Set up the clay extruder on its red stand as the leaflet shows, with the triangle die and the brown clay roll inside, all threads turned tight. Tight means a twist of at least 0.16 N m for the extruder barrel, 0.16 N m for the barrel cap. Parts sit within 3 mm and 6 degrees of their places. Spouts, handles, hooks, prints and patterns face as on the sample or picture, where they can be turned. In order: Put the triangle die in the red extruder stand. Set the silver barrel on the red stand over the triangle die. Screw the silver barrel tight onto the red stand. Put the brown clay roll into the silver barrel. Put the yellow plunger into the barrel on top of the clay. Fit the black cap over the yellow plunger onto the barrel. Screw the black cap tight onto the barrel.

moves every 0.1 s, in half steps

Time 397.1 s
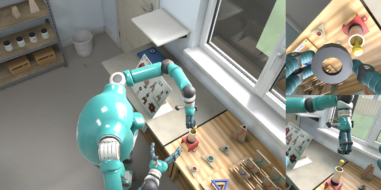C551 R532808408538507592589470466126t500425646i512574647m488574647e472867342 L576837463513597481521516596049t500533645i512466646m488467646e543798543

L558572538528470525500
L542560529522478516500
L525544517514486508500
L511524509
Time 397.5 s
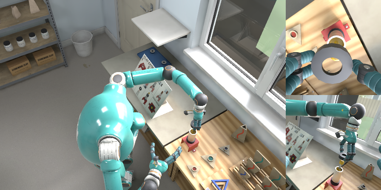C551 R532808408538507592589470466126t500425646i512574647m488574647e472867342 L585850470501600499503501600049t500533645i512466646m488467646e545802534

L503508503502498501500
hold
L499500497
L499502497
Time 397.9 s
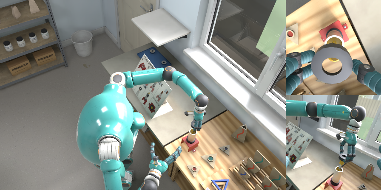C551 R532808408538507592589470466126t500425646i512574647m488574647e472867342 L585851470500600500502500600049t500533645i512466646m488467646e545803534

L499510502
L499520506497500501500
L499526506
L501528503499500502500
